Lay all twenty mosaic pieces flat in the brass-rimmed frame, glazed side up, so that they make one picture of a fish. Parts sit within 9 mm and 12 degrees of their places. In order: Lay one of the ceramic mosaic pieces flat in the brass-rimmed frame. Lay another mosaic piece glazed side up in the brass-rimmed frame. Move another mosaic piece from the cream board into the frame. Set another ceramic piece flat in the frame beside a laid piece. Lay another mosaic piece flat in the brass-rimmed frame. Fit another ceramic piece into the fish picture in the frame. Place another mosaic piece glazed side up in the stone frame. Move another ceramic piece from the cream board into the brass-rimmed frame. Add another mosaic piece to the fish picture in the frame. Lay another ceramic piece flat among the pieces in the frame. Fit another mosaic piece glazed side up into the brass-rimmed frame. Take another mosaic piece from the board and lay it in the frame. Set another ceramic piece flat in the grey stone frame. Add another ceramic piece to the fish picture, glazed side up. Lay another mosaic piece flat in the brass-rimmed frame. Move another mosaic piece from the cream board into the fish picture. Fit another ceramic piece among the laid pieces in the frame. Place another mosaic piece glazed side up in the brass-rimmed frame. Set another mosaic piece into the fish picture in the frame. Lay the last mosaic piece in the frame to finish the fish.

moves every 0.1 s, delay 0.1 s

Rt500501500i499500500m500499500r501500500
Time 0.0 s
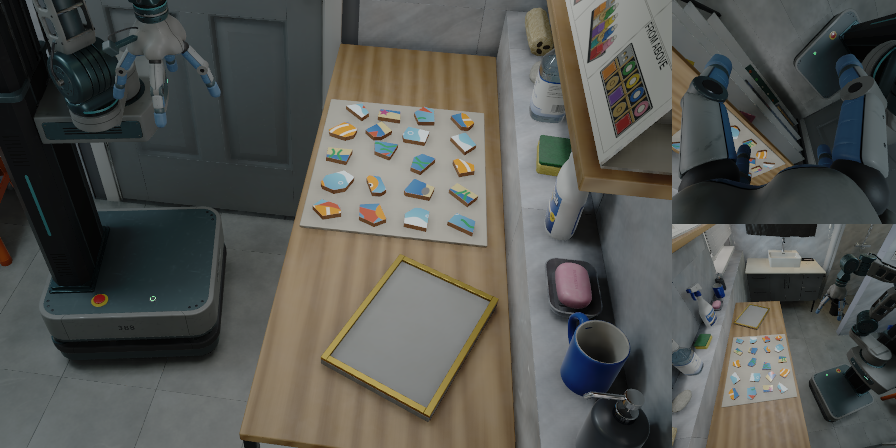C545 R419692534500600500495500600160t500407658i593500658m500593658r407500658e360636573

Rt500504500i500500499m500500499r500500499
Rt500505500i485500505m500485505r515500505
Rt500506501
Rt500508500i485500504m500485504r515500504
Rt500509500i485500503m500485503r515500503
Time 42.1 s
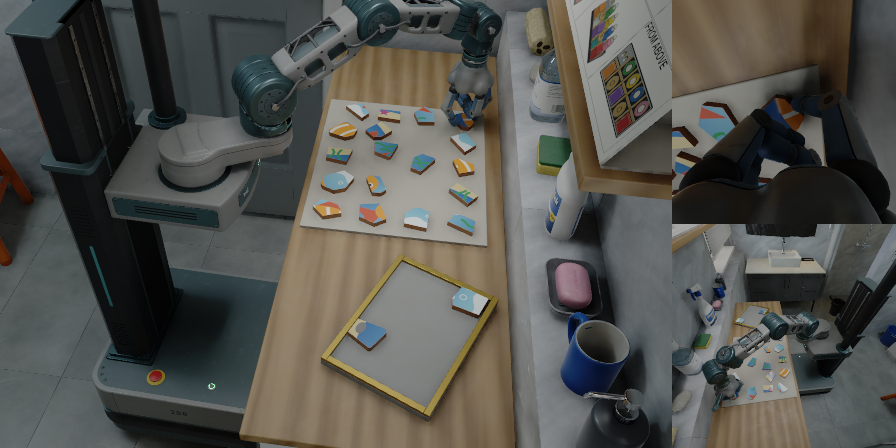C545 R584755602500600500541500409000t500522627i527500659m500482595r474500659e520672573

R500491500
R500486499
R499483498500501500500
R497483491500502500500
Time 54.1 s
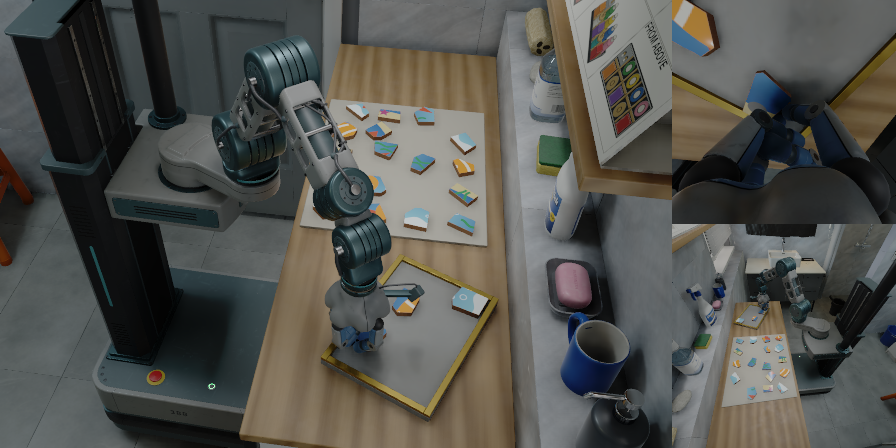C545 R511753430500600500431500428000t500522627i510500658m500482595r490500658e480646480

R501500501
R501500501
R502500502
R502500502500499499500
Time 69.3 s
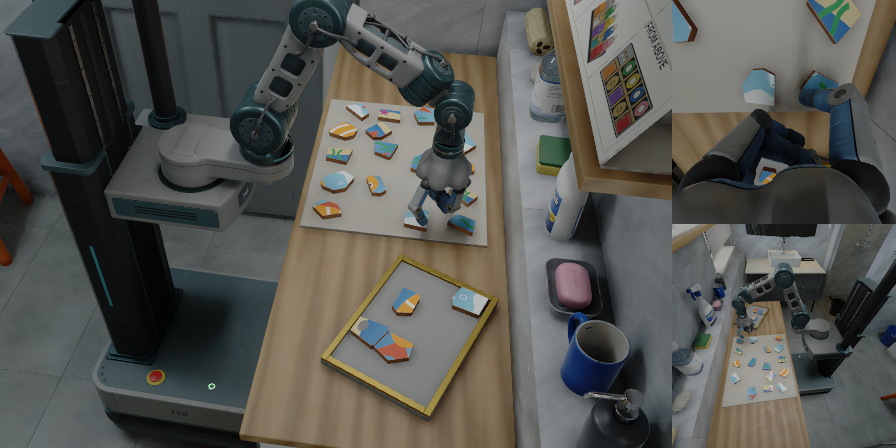C545 R557744509500600500559500419000t500522627i539500658m500482594r461500657e495641520

R522500568501506500500
R523500568501505500500
R523500568500505500500
R523500568500505499500
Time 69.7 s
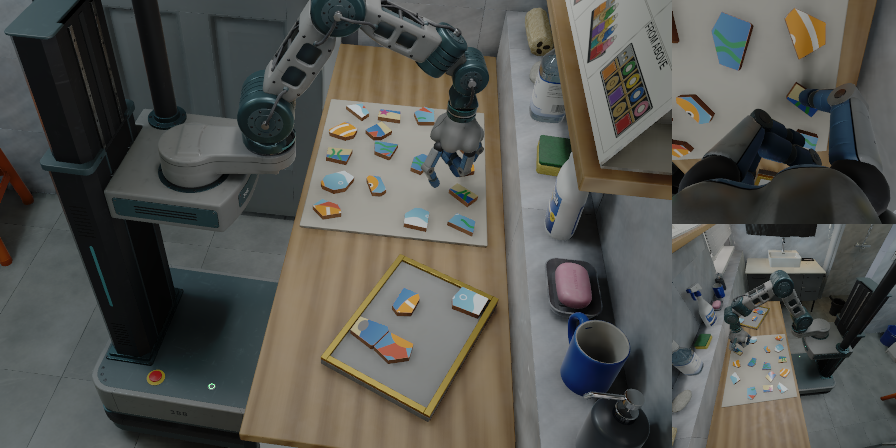C545 R567744538499600500552500414000t500522627i539500658m500482594r461500657e502644534

R522501567500506499500
R521503563501505499500
R519506558501504500500
R516507546501504500500
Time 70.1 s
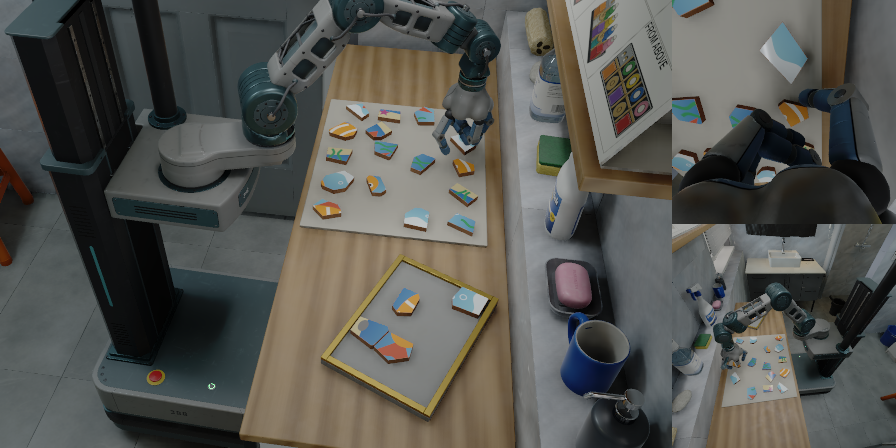C545 R576745566500600500545500411000t500522627i539500658m500482594r461500657e510651550

R512506534500503499500
R507504521500502499500
R504502512
R502501505
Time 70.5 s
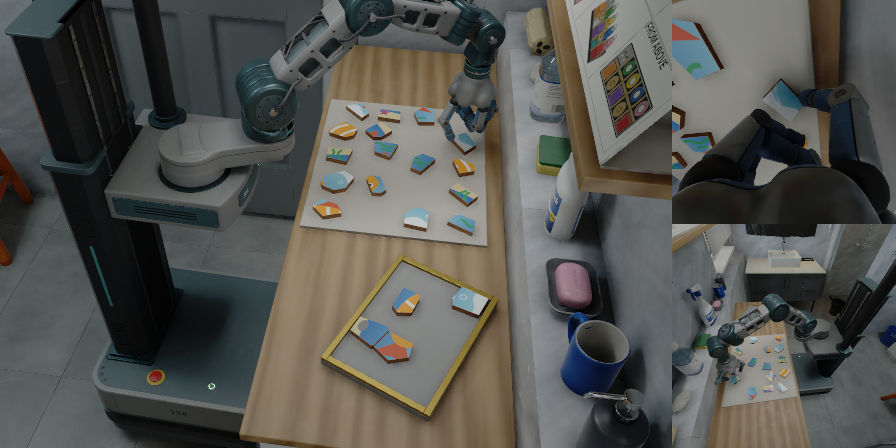C545 R580747579500600499541500409000t500522627i539500658m500482594r461500657e515658559

R501500502
hold
hold
R500500499
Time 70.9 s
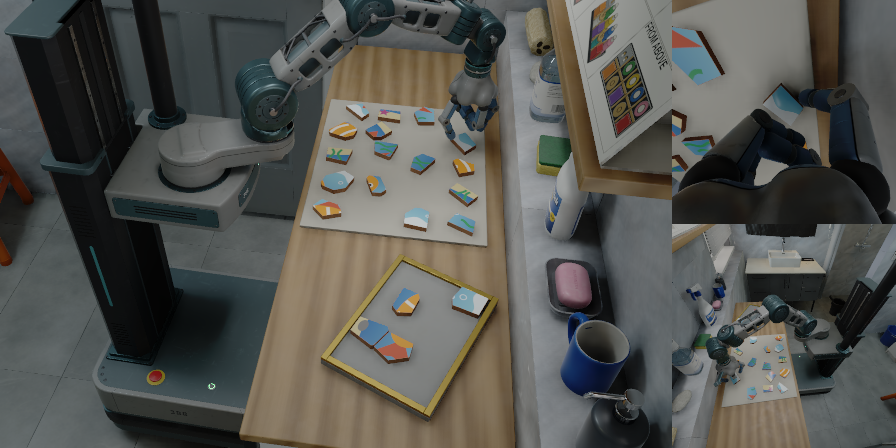C545 R581747580500600500541500409000t500522627i539500658m500482594r461500657e516659560

hold
hold
hold
R501507500
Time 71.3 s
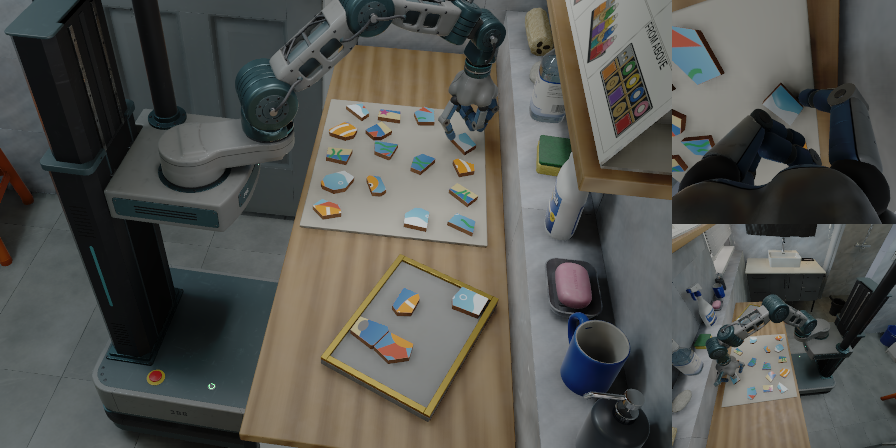C545 R581747580500600500541500409000t500522627i539500658m500482594r461500657e516659560

R501515500
R501518500
R500515499
R500508499
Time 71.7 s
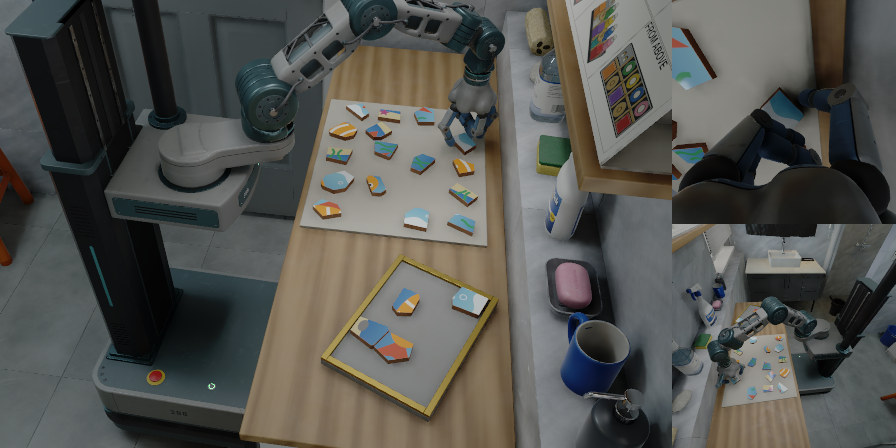C545 R581753580500600500541500409000t500522627i539500658m500482594r461500657e517661560

hold
hold
hold
Ri493500500r506500501
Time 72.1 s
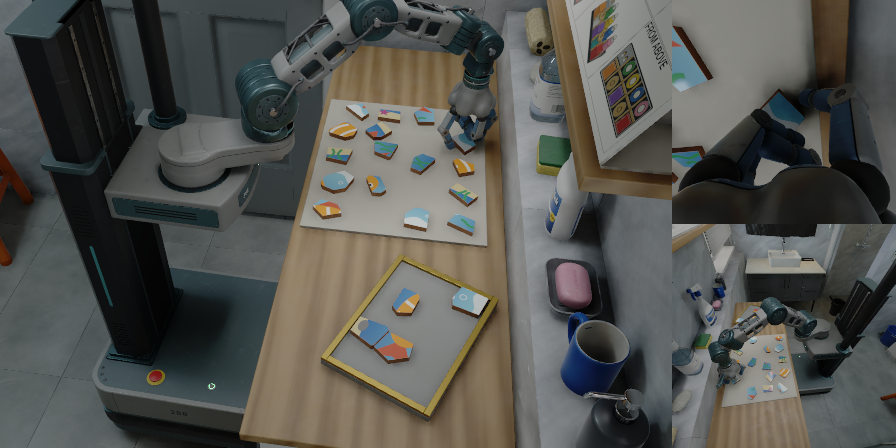C545 R581754579500600500541500409000t500522627i539500658m500482594r461500657e518661560

hold
Ri492500500r507500501
Ri492500499r509500499
Rr507500499
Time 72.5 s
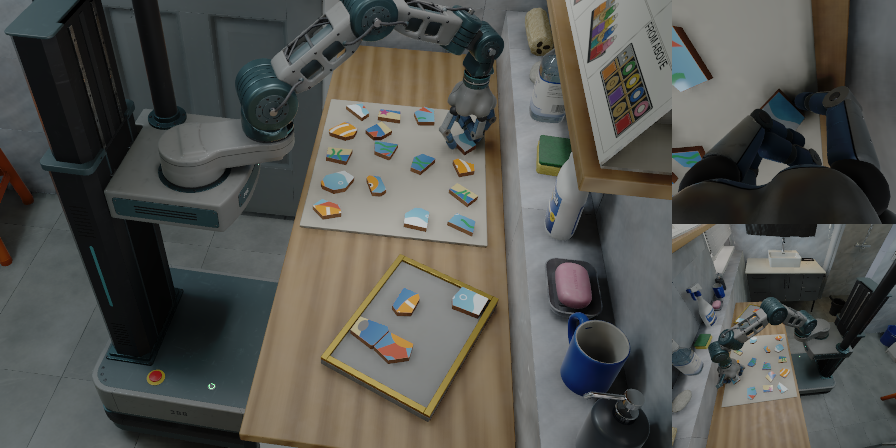C545 R581754579500600500541500409000t500522627i532500658m500482594r468500658e518661560

Ri496500500
Ri495500500r505500499
Ri493500499r508500498
Ri491500498r510500498
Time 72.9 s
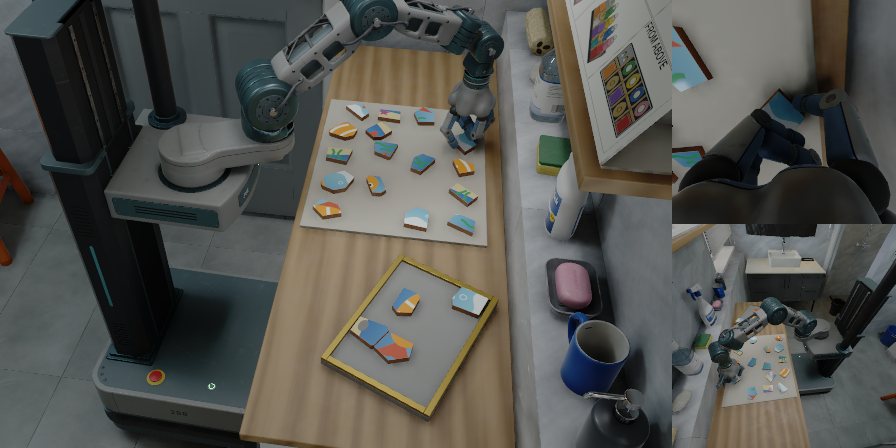C545 R581754580500600500541500409000t500522627i529500658m500482594r471500658e517661560

Ri489500497r511500497
Ri488500496r512500496
R500501500i488500495r512500495
hold
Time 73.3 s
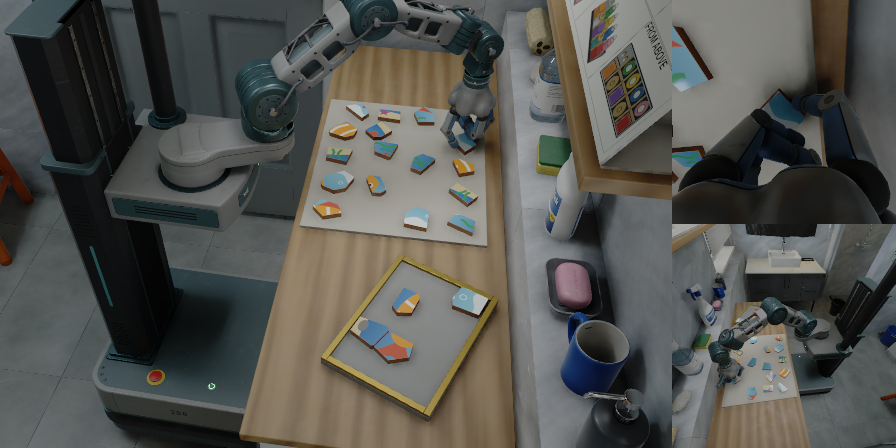C545 R581754580500600500541500409000t500522627i528500659m500482594r472500659e517661560

R500497500
R499492500
R500486500
R499483498
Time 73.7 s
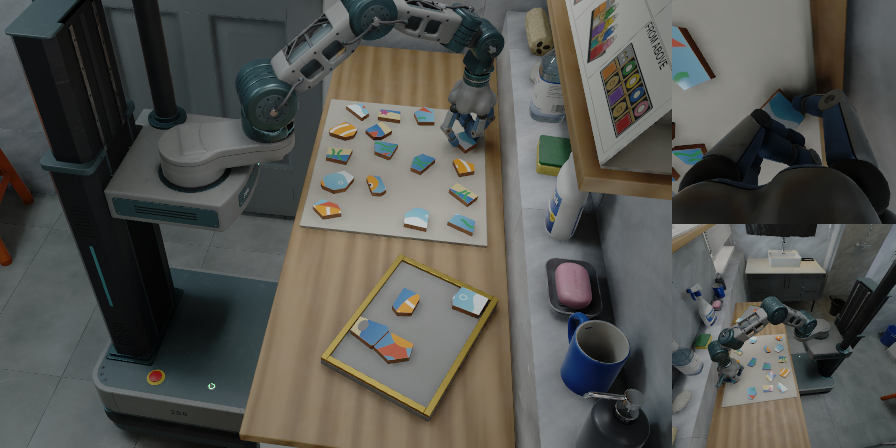C545 R581752580500600500541500409000t500522627i528500659m500482594r472500659e517661560

R498482490500497500500
R495484479500493501500
R492488463500487501500
R489492450500482501500
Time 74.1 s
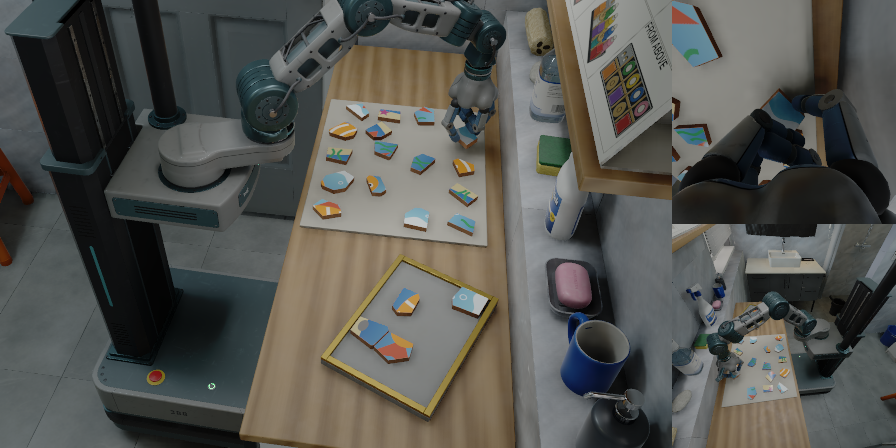C545 R580745574500600500548500412000t500522627i528500659m500482594r472500659e515657557

R486496438499478501500
R484498432499476501500e487484458
R483500430499475501500
R483500429499475501500
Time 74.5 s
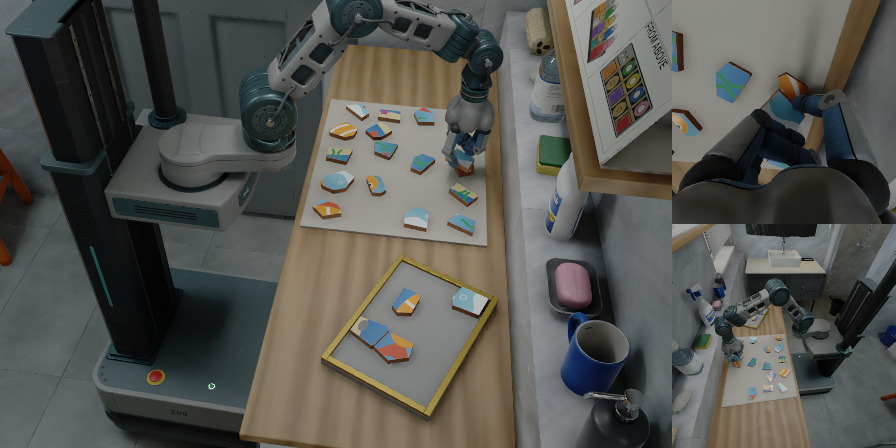C545 R573744548499600499573500432000t500522627i528500659m500482594r472500659e510650543

R484500431499475501500
R484499431499475501500
R484499430499475501500
R483500430499474501500
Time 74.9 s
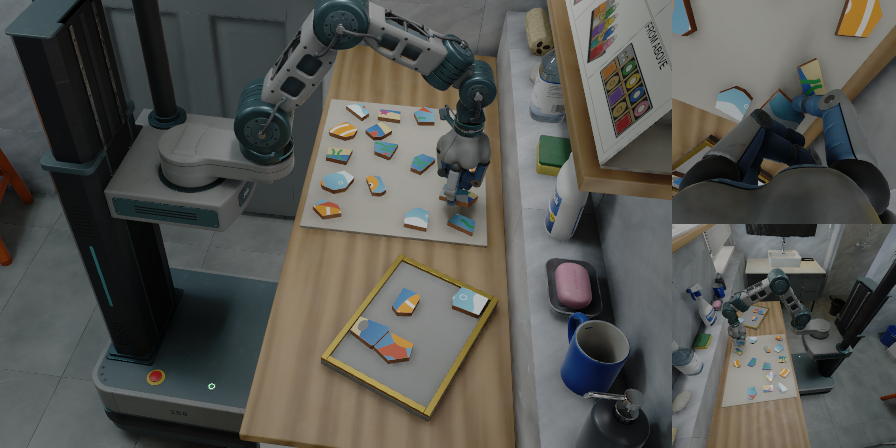C545 R566744518499600497593500462000t500522627i528500659m500482594r472500659e504646526

R484500430498474500500
R484500430498475500500
R483499430498475500500
R483500430499475500500
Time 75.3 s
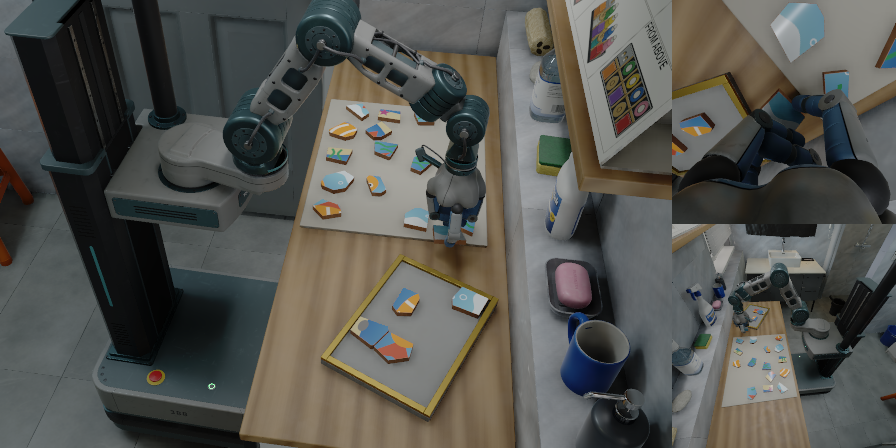C545 R559744489500600495600500498000t500522627i528500659m500482594r472500659e499644511

R483500430499475500500
R484500430499475500500
R484499430498475499500
R483500430498475499500
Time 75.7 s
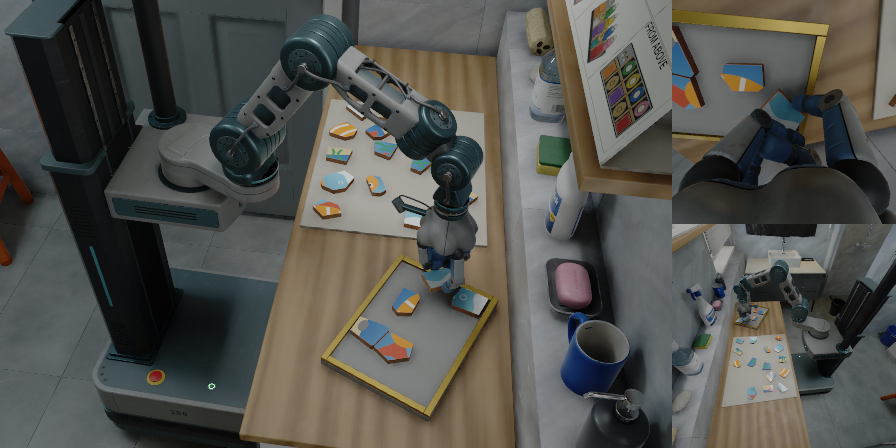C545 R552744459502600495594500534000t500522627i528500659m500482594r472500659e494646495

R483500431498474499500
R484501432499475499500
R485502435499476499500
R486504440499479499500
